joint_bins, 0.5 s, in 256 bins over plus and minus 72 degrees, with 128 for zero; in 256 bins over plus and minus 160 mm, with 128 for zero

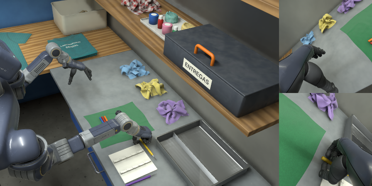R joints -53 49 55 62 -40 -57 2, 611 21 -4, 0 0 -100, 100 8 0, 9, tips 18 30 106, 18 64 107, 6 43 74, -10 40 66, -22 39 60. L joints 87 54 -56 102 59 -88 -6, 434 448 153, 0 0 -100, -100 0 0, 96, tips 15 12 123, 21 -106 124, 4 -106 125, -13 -107 122, -28 -104 102. Torso joints 549. Base. Camera 99 -885 1126, 37 69 -62, 89 -44 4

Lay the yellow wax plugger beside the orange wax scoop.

128 128 128 128 128 128 128 6 128 131 128 129 124 128 128 128 128 128 128 128 128 128 128 128 128 128 128 128 128 128 255 128 128 128 128 128 128 128 128 128 128 128 128 128 128 128 128 128 128 128
